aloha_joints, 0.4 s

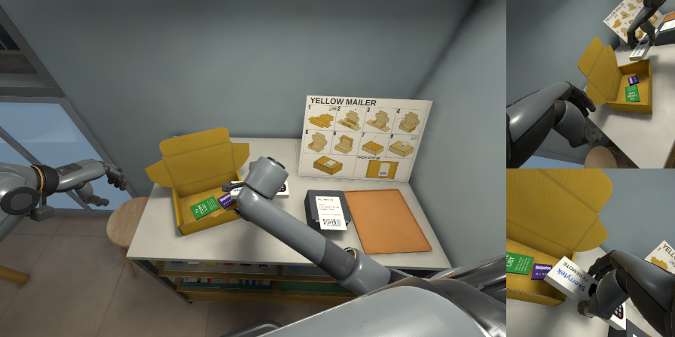R joints 4 22 -35 120 -11 -88 55, 494 -147 134, 1 -1 -100, 96 -27 1, 47, tips 17 14 124, 26 77 125, 6 77 125, -15 77 121. L joints 9 61 -13 124 69 -59 -6, 529 230 221, 7 -8 -99, -72 69 -11, 34, tips 17 -22 124, 26 -72 125, 6 -72 125, -15 -72 121. Torso joints 792. Base. Head -17 50. Camera 124 -23 692, 61 -19 -77, -29 -96 0
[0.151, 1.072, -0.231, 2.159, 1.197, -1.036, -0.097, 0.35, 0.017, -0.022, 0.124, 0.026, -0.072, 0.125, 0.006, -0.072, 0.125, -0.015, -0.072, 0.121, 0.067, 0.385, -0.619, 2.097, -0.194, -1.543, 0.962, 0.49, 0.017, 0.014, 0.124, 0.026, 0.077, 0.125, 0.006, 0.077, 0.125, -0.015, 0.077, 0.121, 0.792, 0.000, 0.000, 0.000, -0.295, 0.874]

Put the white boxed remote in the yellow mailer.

[0.150, 1.072, -0.231, 2.158, 1.198, -1.034, -0.098, 0.35, 0.017, -0.021, 0.124, 0.026, -0.072, 0.125, 0.006, -0.072, 0.125, -0.015, -0.072, 0.121, 0.256, 0.300, -0.730, 1.921, -0.111, -1.458, 0.885, 0.33, 0.018, 0.035, 0.120, 0.025, 0.065, 0.123, 0.006, 0.071, 0.123, -0.015, 0.074, 0.120, 0.793, 0.000, 0.000, 0.000, -0.294, 0.873]
